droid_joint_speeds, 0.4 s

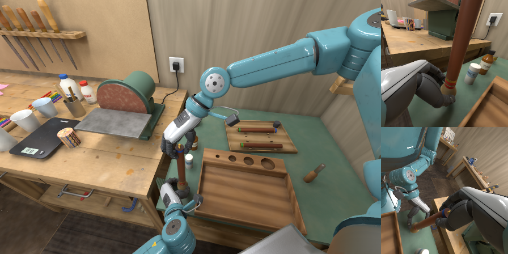R joints 119 44 -122 115 124 -40 -42, 396 -106 234, 0 -1 -100, -3 100 -1, 17, tips 15 30 124, 22 62 125, 4 63 125. L joints 22 4 -76 95 -38 -75 136, 395 -99 29, 44 -60 -67, -80 -60 0, 33, tips 15 -20 124, 21 -68 125, 4 -69 125. Torso joints 340. Base. Head -22 44. Camera 132 -31 600, 67 -27 -69, -38 -93 0

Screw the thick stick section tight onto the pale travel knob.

[0.20, 0.01, -0.21, 0.24, -0.57, 0.31, 0.99, 0.98, 0.000, -0.015, 0.007, -0.002, 0.012, 0.003, 0.000, 0.004, 0.002, 0.00, 0.00, 0.00, 0.01, 0.00, -0.01, -0.01, 0.81, 0.000, 0.000, 0.000, 0.000, 0.000, 0.000, 0.000, 0.000, 0.000, -0.003, 0.000, 0.000, 0.000, 0.00, 0.00]
